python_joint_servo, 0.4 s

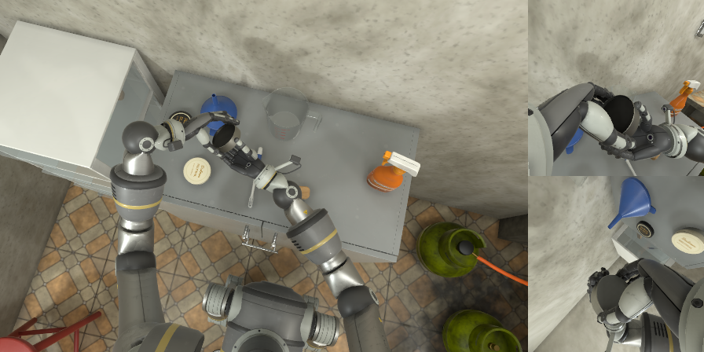R joints 42 0 -50 76 -51 18 -102, 593 222 236, 26 61 74, 30 68 -67, 63, tips 13 2 105, 18 77 105, 3 79 105, -11 75 102, -23 75 91. L joints 35 29 7 100 74 -85 22, 588 227 240, -10 -76 -64, -99 14 0, 72, tips 13 0 105, 18 -87 105, 3 -83 105, -11 -78 102, -23 -90 84. Torso joints 253. Camera 331 70 1064, 23 6 -97, 25 -97 0
right.servo_j([0.735, -0.002, -0.881, 1.326, -0.899, 0.310, -1.772])
right.gripper.move(0.063)
right.move_thumb(0.013, 0.002, 0.105)
right.move_index(0.018, 0.077, 0.105)
right.move_middle(0.003, 0.079, 0.105)
right.move_ring(-0.011, 0.075, 0.102)
right.move_little(-0.023, 0.075, 0.091)
left.servo_j([0.608, 0.508, 0.121, 1.740, 1.290, -1.482, 0.383])
left.gripper.move(0.072)
left.move_thumb(0.013, 0.000, 0.105)
left.move_index(0.018, -0.087, 0.105)
left.move_middle(0.003, -0.083, 0.105)
left.move_ring(-0.011, -0.078, 0.102)
left.move_little(-0.023, -0.090, 0.084)
torso.move(0.253)

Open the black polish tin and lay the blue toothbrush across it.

right.gripper.move(0.049)
right.move_thumb(0.014, 0.035, 0.100)
right.move_index(0.016, 0.058, 0.104)
right.move_middle(0.003, 0.068, 0.105)
right.move_ring(-0.010, 0.070, 0.102)
left.servo_j([0.608, 0.509, 0.122, 1.740, 1.291, -1.483, 0.383])
left.gripper.move(0.080)
left.move_thumb(0.013, 0.006, 0.105)
left.move_index(0.018, -0.088, 0.105)
left.move_middle(0.003, -0.085, 0.105)
left.move_ring(-0.011, -0.085, 0.102)
